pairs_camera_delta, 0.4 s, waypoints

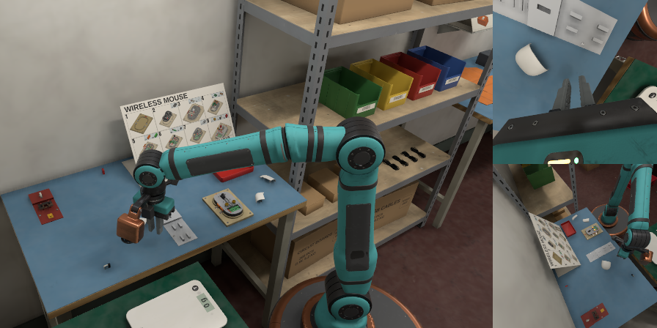R -273 193 1333, -7 81 59, 93 27 -25, 17. Camera 1829, 8 -81 -58

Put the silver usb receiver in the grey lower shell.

position x=-135 y=+70 z=-81 rotation rx=-2.3 ry=+25.5 rz=+19.0
